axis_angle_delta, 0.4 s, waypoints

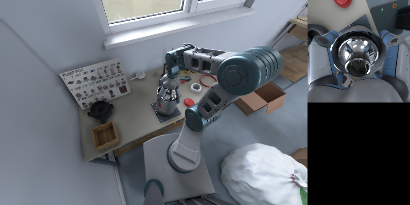R 426 -5 217, 0 0 -100, -53 85 0, 149, tips 0 -84 158, 84 0 157, 0 85 157, -83 0 157. Base. Camera 9 153 784, 53 -8 -84, -14 -99 0

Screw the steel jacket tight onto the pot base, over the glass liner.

position: 0.0 0.0 0.0; gripper: 13.4; thumb: 0.0 0.8 0.3; index: -1.5 0.0 0.4; middle: 0.0 -1.6 0.4; ring: 1.5 0.0 0.4
